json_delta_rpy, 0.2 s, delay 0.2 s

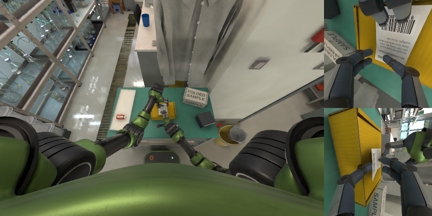R 460 -11 105, 90 27 -34, 32 10 94, 19, tips 0 -20 146, 12 15 146, -12 16 146. L 548 -22 99, 4 -50 -87, -6 87 -50, 23, tips 0 20 145, 12 -20 146, -12 -21 146. Base. Head 0 63. Camera 93 0 932, 45 0 -89, 0 -100 0

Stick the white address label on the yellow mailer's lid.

{"right": {"position": {"x": -1.5, "y": -0.3, "z": 0.3}, "grip": 0.12, "thumb": {"thumb_x": 0.0, "thumb_y": 0.9, "thumb_z": 0.0}}, "left": {"grip": 0.37, "thumb": {"thumb_x": 0.0, "thumb_y": 1.5, "thumb_z": 0.1}}}
